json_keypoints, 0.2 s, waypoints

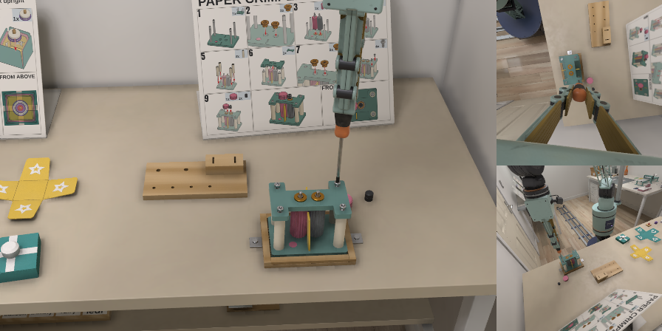R 555 -702 293, 0 0 -100, 96 -27 0, 31. Base. Camera -322 -510 869, 77 -3 -63, -5 -100 0
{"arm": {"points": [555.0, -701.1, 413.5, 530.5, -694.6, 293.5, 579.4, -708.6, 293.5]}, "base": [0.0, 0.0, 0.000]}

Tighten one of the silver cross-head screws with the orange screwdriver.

{"arm": {"points": [553.5, -702.1, 411.6, 541.1, -684.5, 291.6, 565.2, -719.3, 291.5]}, "base": [-0.5, 0.0, 0.000]}
